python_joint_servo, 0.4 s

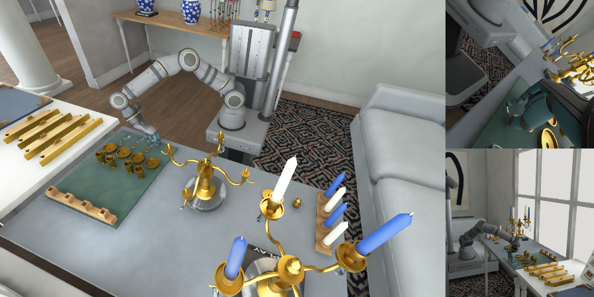R joints 71 47 35 76 3 87 -130, 372 -279 12, 0 0 -100, 3 100 0, 18, tips 12 18 105, 12 62 106, 5 36 62. Torso joints 393. Base. Camera 916 200 656, -69 -20 -70, -34 94 7
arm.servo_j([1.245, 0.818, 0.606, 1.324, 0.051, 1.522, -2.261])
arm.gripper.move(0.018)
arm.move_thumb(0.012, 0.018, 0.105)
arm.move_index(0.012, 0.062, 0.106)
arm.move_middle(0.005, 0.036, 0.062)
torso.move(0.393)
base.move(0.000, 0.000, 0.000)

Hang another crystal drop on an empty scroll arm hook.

arm.servo_j([1.244, 0.825, 0.604, 1.324, 0.047, 1.515, -2.263])
arm.gripper.move(0.000)
arm.move_thumb(0.013, 0.025, 0.105)
arm.move_index(0.013, 0.052, 0.105)
